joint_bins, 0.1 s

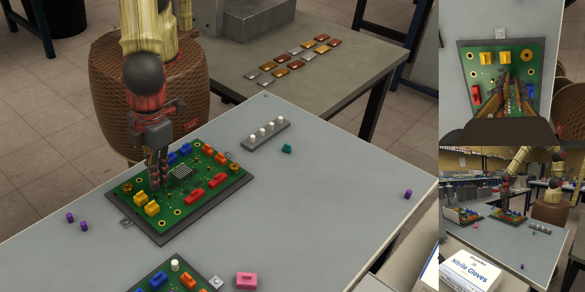R joints 38 8 38 99 0 34 52, 415 -302 932, -1 0 -100, -100 0 1, 10. Torso joints 253. Base. Camera 994 -690 1610, -53 55 -65, 71 70 1

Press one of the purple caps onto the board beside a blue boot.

128 128 128 128 128 128 128 39 128 128 128 128
